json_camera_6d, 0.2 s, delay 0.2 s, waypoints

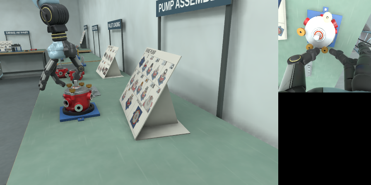R -312 -51 911, 9 94 32, -89 22 -40, 29, tips 0 -27 175, 30 109 169, 0 25 177, -30 111 167. Base. Camera 338, -2 -96 -28
{"arm": {"position": [-0.312, -0.051, 0.911], "rotation": [0.445, 0.246, -0.861, -0.891, 0.217, -0.398], "gripper": 0.029, "thumb": [0.000, -0.027, 0.175], "index": [0.030, 0.109, 0.169], "middle": [0.000, 0.025, 0.177], "ring": [-0.030, 0.111, 0.167]}, "base": [0.000, 0.000, 0.000]}

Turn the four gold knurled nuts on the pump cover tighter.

{"arm": {"position": [-0.311, -0.068, 0.900], "rotation": [0.600, 0.202, -0.774, -0.796, 0.246, -0.553], "gripper": 0.030, "thumb": [0.000, -0.028, 0.176], "index": [0.030, 0.123, 0.158], "middle": [0.000, 0.025, 0.178], "ring": [-0.030, 0.123, 0.158]}, "base": [0.000, 0.000, 0.001]}
